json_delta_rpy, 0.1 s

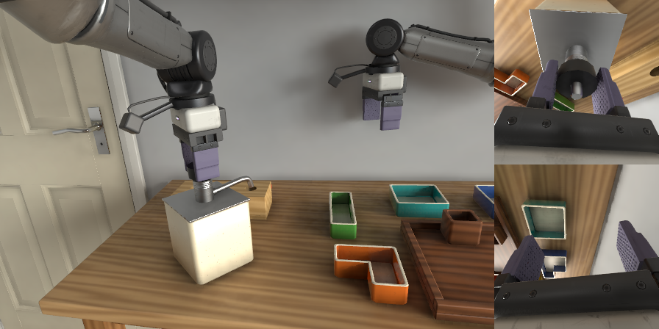R 321 -125 183, 0 0 -100, 83 -56 0, 94. L 356 314 181, 0 0 -100, 99 -16 0, 45. Base. Camera -122 543 361, 78 -53 -33, -58 -81 -8

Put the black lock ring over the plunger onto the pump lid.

{"left": {"position": {"x": -0.9, "y": 0.4, "z": -2.4}, "grip": 0.35}}
